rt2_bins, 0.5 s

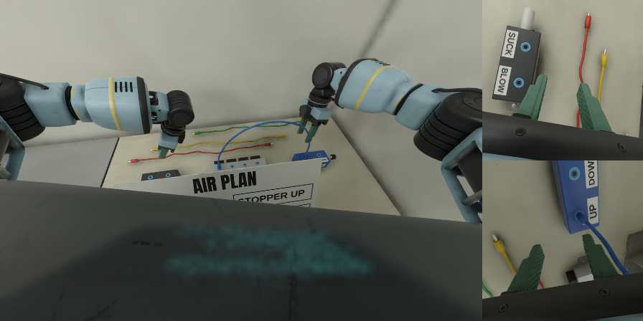R 546 -193 122, -24 6 -97, -93 -29 21, 51. L 427 321 119, -7 54 -84, 98 21 5, 40. Base. Head 6 55. Camera 95 7 573, 56 6 -82, 10 -100 0

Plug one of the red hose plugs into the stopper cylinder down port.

0 135 187 123 72 105 172 127 128 128 128 128 128 128 162 128 128 128 128 128
